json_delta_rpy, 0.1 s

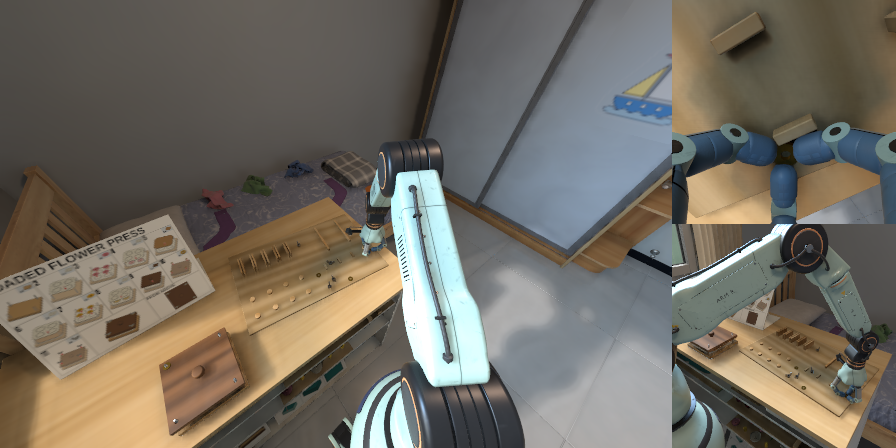R 437 -315 7, -1 0 -100, 41 -91 0, 12, tips 0 -14 132, 13 7 132, -11 6 132. Base. Camera 36 161 751, 57 -43 -70, -60 -80 0

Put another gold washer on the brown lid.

{"arm": {"position": {"x": -0.7, "y": 1.9, "z": 11.6}, "grip": 0.00}}
